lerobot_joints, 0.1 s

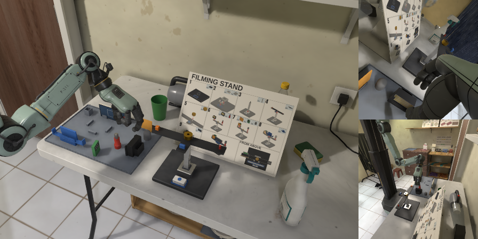R joints 6 17 96 -37 -102 67, 593 -172 139, -1 0 -100, 10 -100 0, 53, tips 19 20 149, 31 92 150, 8 92 150, -13 48 80. Torso joints 673. Camera -86 -783 862, 68 39 -62, 51 -86 2
{"j1.pos": 6.1, "j2.pos": 17.3, "j3.pos": 95.6, "j4.pos": -37.0, "j5.pos": -101.8, "j6.pos": 66.8, "grip.pos": 46, "thumb_x.pos": 19.4, "thumb_y.pos": 20.0, "thumb_z.pos": 148.7, "index_x.pos": 31.0, "index_y.pos": 92.0, "index_z.pos": 149.9, "middle_x.pos": 8.0, "middle_y.pos": 92.4, "middle_z.pos": 149.7, "ring_x.pos": -13.2, "ring_y.pos": 48.2, "ring_z.pos": 79.7, "t1.pos": 673.3}

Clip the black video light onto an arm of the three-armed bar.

{"j1.pos": 6.2, "j2.pos": 16.4, "j3.pos": 93.4, "j4.pos": -36.5, "j5.pos": -99.0, "j6.pos": 68.8, "grip.pos": 46, "thumb_x.pos": 19.7, "thumb_y.pos": 19.5, "thumb_z.pos": 148.7, "index_x.pos": 31.0, "index_y.pos": 92.2, "index_z.pos": 149.9, "middle_x.pos": 7.9, "middle_y.pos": 92.2, "middle_z.pos": 149.6, "ring_x.pos": -13.2, "ring_y.pos": 48.3, "ring_z.pos": 79.4, "t1.pos": 673.4}
